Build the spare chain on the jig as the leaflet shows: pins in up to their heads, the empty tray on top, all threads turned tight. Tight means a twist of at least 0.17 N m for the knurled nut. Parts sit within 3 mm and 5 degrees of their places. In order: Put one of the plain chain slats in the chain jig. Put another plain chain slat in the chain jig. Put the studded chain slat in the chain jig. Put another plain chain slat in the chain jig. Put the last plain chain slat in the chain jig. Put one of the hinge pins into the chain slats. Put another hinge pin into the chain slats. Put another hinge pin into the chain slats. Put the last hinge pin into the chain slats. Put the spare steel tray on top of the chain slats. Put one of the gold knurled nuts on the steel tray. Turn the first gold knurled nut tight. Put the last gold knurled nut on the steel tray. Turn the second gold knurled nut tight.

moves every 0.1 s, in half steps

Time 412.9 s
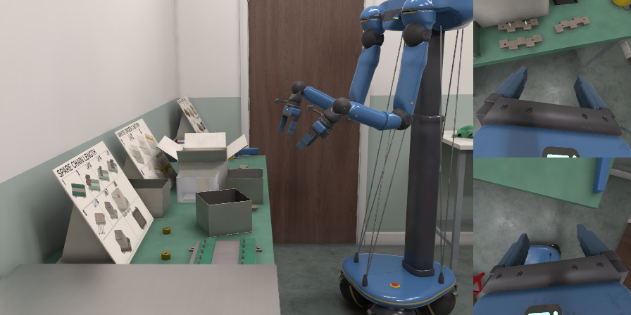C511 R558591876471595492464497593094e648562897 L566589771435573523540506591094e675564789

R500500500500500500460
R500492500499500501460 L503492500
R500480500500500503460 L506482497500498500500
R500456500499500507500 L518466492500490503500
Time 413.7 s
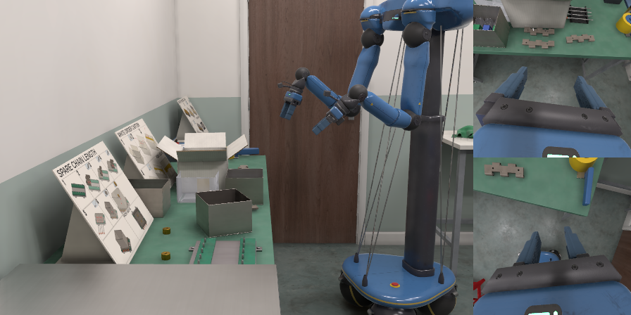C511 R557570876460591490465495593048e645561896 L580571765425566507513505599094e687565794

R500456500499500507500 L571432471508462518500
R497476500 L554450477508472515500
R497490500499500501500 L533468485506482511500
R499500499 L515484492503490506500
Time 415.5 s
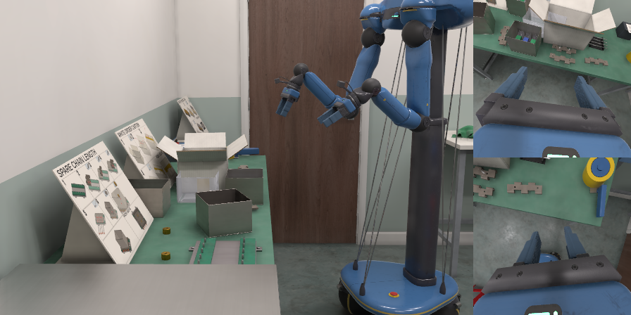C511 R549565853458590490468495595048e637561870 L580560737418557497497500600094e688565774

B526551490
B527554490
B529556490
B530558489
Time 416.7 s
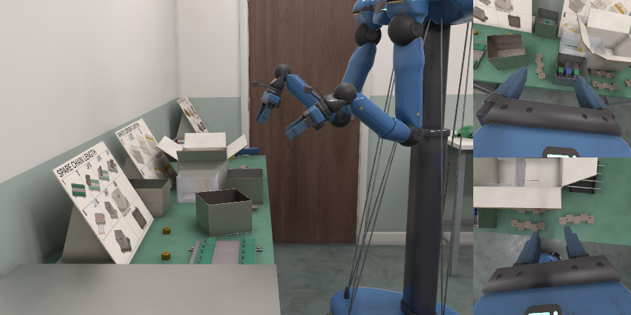C511 R520565784457590495478495597048e609561792 L538561665418558506507500600094e650565691

B529558489
B528555490
B527553490
B525549490
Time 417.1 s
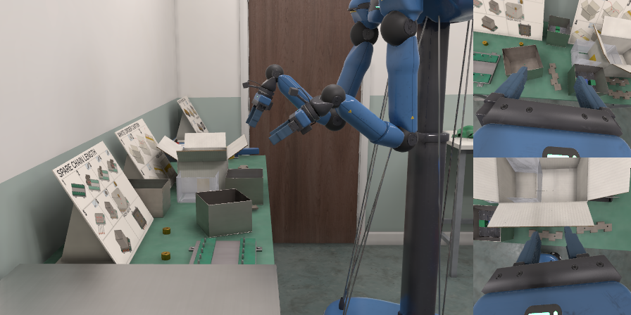C511 R510565763457590497482495598048e599561768 L524561644419557509510500599094e637565666

B523545491
B521542493
B519537493
B516532494
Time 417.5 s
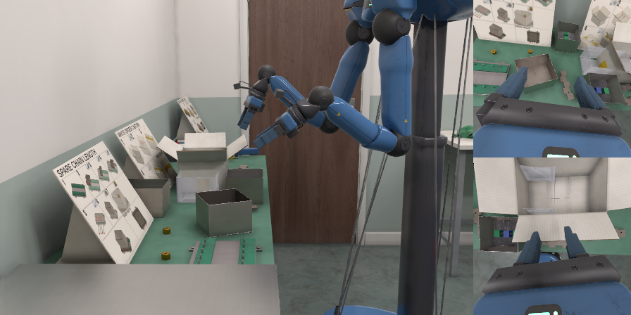C511 R501565747457590498484495599048e591561751 L512561628419558511513500599094e626565647

B514527495
B511522496
B508517496
B506512497
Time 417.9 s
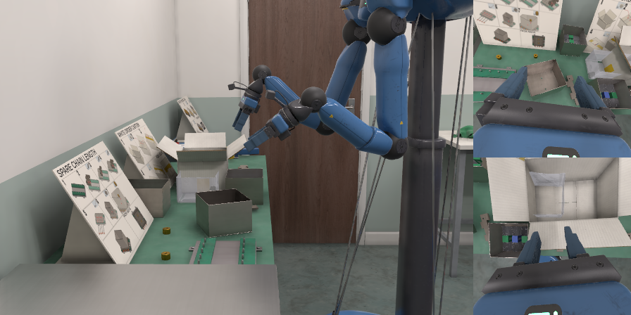C511 R496565739457590499485495599048e586561741 L506561619419558512514500599094e620565637

B503506499
hold
hold
hold
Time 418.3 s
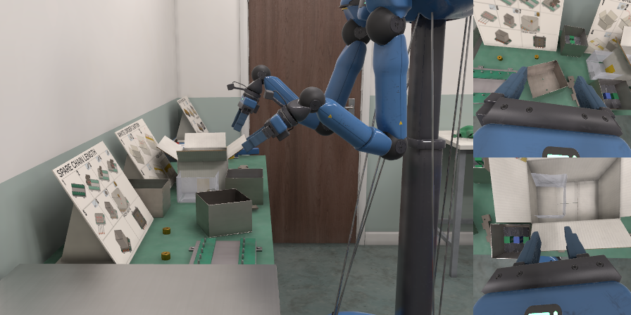C511 R496565738457590498486495599048e585561740 L505561618419557512515500599094e619565635

hold
hold
hold
R507504507
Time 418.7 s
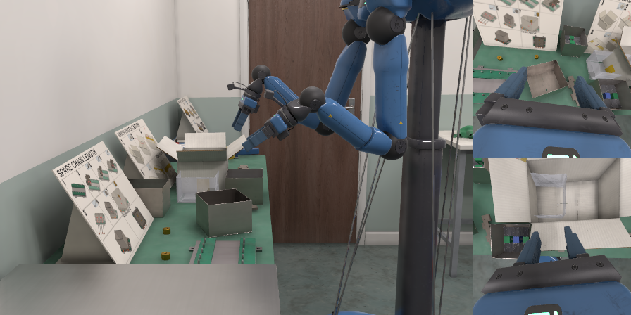C511 R496565738457590498486495599048e585561740 L505561618419557512514500599094e619565636

R520510519499500504500
R538518536497500509500
R554528548499500510500
R566536561499502513500
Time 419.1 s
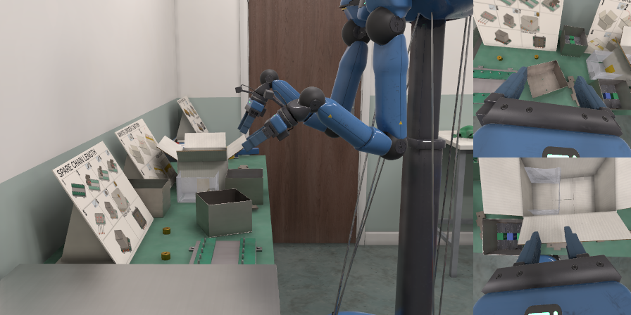C511 R504570745452588498486495599048e597564741 L505561619419557512515500599094e619565636

R570540568498502514500
R563544573496500516500
R554548577496500516500
R538550585498502514500
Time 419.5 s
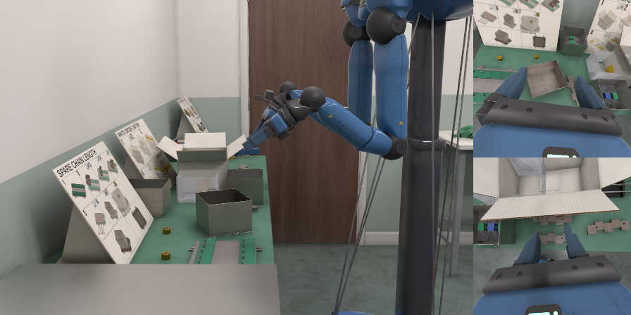C511 R518579762442581495487496599048e619565737 L505561618419557512515500599094e619565636

R526554593498502514500
R517556596498502514500
R513556597498502514500
R510556597498500514500
